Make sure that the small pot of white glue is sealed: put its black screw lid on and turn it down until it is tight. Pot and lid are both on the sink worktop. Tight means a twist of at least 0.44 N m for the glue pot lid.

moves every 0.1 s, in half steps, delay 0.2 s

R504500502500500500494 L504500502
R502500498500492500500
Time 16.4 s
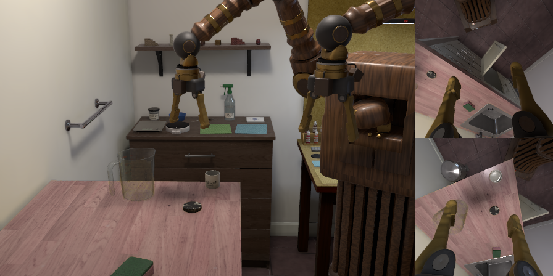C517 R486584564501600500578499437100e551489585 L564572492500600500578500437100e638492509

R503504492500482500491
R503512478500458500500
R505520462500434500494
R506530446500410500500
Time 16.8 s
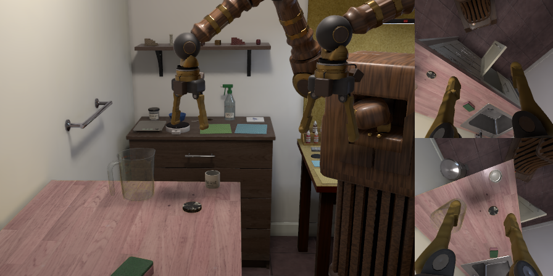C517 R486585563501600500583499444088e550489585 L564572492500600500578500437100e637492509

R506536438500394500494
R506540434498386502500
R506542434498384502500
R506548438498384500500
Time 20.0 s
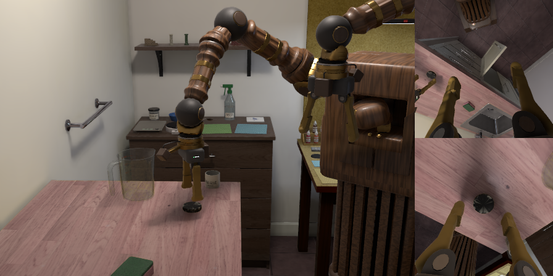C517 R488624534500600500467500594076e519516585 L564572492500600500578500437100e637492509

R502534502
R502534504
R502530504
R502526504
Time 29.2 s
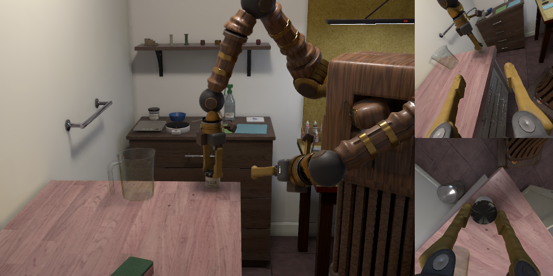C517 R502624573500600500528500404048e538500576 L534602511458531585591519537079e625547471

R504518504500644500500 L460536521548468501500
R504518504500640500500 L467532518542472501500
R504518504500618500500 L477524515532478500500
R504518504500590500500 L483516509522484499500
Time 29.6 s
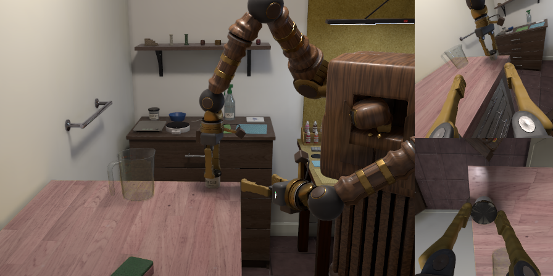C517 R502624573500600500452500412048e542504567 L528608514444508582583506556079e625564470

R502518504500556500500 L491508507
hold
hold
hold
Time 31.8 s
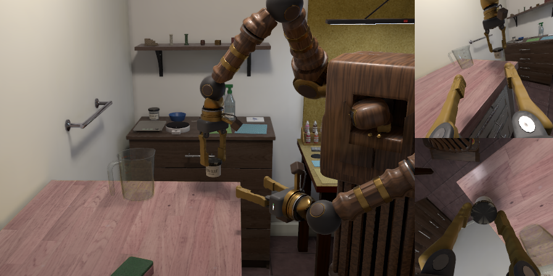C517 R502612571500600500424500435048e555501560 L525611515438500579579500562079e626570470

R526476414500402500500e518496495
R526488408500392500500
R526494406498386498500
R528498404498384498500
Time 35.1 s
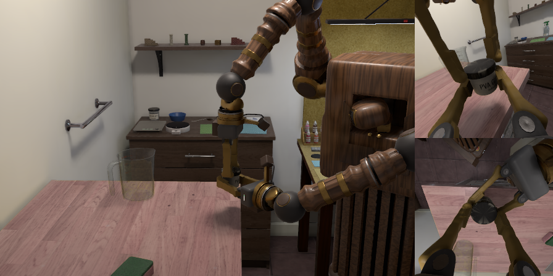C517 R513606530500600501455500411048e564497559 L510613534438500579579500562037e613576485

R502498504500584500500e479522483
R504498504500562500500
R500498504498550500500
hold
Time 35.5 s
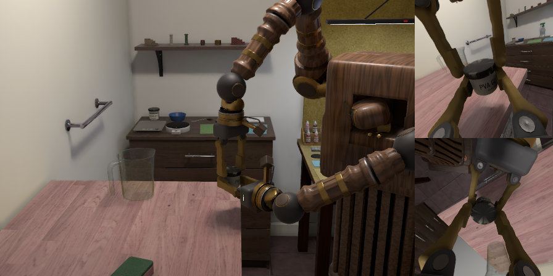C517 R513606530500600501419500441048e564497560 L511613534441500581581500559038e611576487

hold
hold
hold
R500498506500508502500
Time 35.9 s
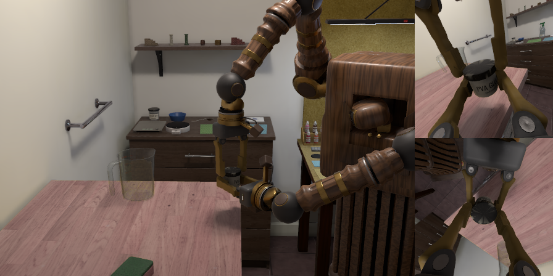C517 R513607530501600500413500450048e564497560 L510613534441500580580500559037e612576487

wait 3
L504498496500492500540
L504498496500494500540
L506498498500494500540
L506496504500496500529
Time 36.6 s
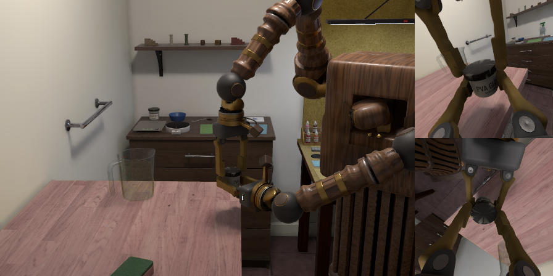C517 R513607530500600500412500452048e564497559 L510613534440500580580500560043e612576486

L506496504
hold
R499496508500500500500 L510498497
R497496522 L519498487
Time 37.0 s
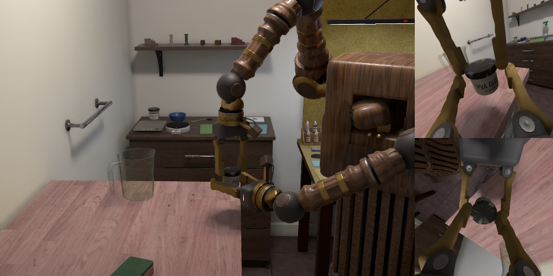C517 R513607531500600500412500453048e564498559 L510613533438500579579500562079e612576486

R489496551 L532498470
R478498585 L547496451
R468498614 L558492436
R463498634 L563486428
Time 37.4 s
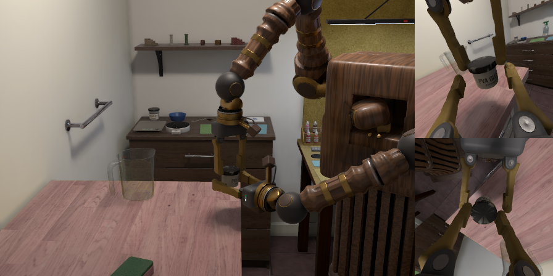C517 R512606535500600500412500453048e562496562 L513613530438500579579500562079e615574481

R462504644 L565478426
R462514644 L563470428
R468534626 L561466434
R476560593 L552464441
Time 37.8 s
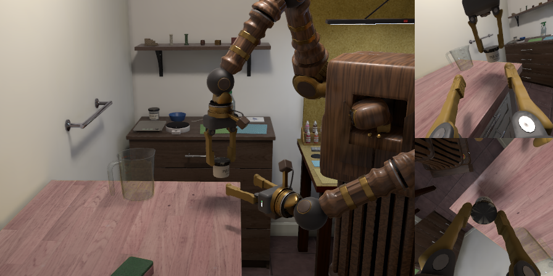C517 R506607555500600499412500453048e553492574 L522611518438500578578500562079e624570471

R486578559 L541468455
R494580530 L530476468
R499566514 L519484481
R502546506 L513490493
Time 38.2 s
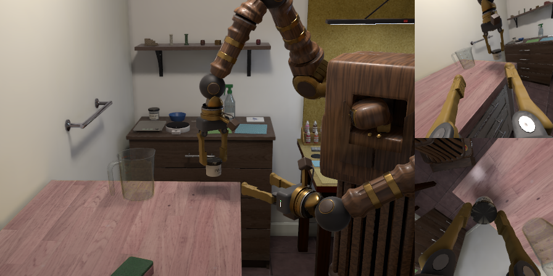C517 R502616569500600500412500453048e541496579 L530606509438500578578500562079e631565466

R502526504
R502512504
hold
hold
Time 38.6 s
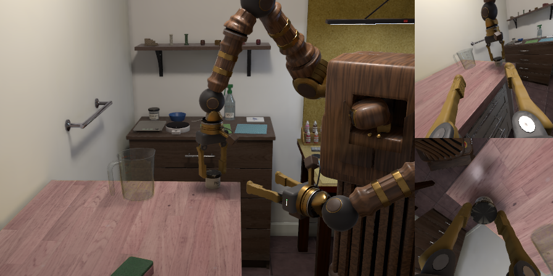C517 R502624570500600500412500453048e536500579 L531604507438500579579500562079e632564465

hold
hold
hold
L506498502
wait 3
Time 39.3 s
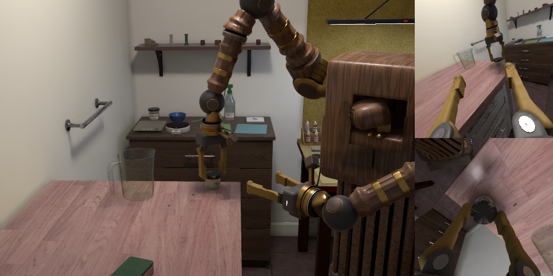C517 R502624570500600500412500453048e536500579 L531604507438500579579500562079e632564465

hold
R502502504500500500519
hold
hold
hold
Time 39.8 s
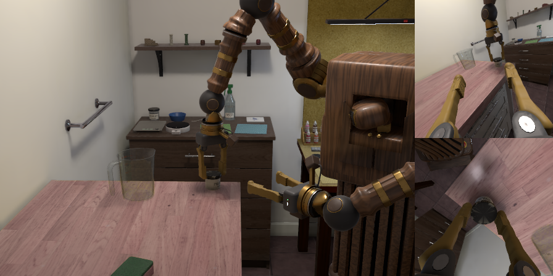C517 R502624570500600500412500453049e536500579 L532604507438500579579500562079e633564465

hold
R502496502
hold
hold
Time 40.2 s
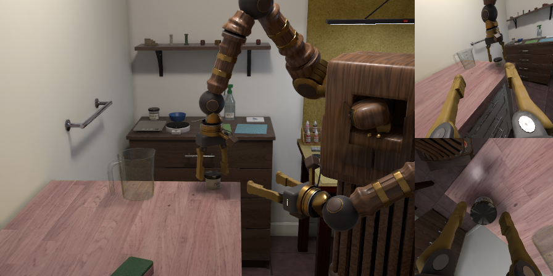C517 R502625570500600500412500453067e536500579 L532604507438500579579500562079e633564465

R502488502500500500506
R502476504500500500512
R502452504
R500432504
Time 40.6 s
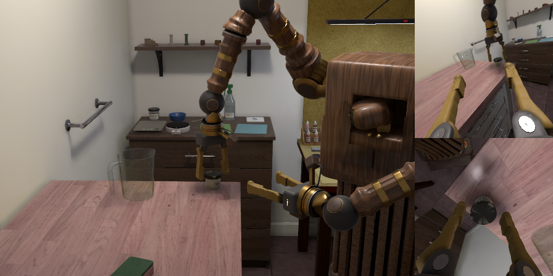C517 R502623570500600500412500453079e537499579 L531604507438500579579500562079e633564465

R502414504
R502408502
R502412504
R502422504
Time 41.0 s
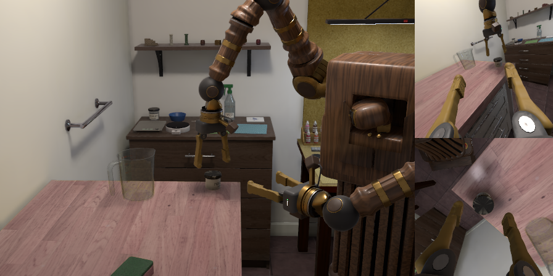C517 R501611570500600500412500453079e546493580 L531604507438500579579500562079e633564465

R502440504e523492487
R502458502e509500487
hold
hold
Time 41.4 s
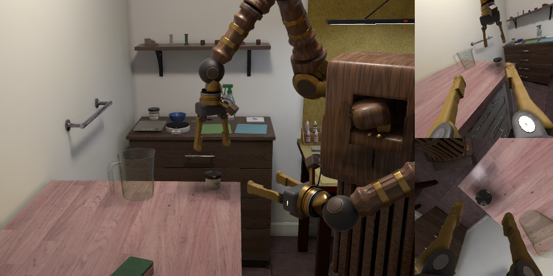C517 R502601570500600500412500453079e554488582 L532604507438500579579500562079e632564465

hold
R502496504
hold
hold
hold
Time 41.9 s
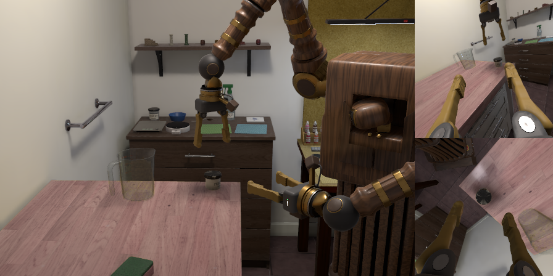C517 R502600570500600500412500453079e555488583 L531604507438500579579500562079e632564465

hold
hold
hold
hold
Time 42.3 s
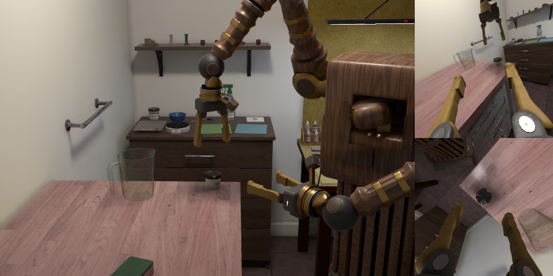C517 R502600570500600500412500453079e555488583 L531604507438500579579500562079e633564465

hold
hold
hold
hold
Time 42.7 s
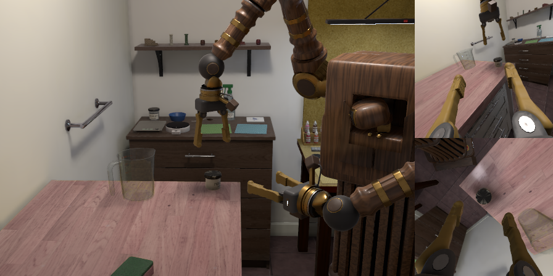C517 R502600570500600500412500453079e555488583 L531604507438500579579500562079e633564465

done
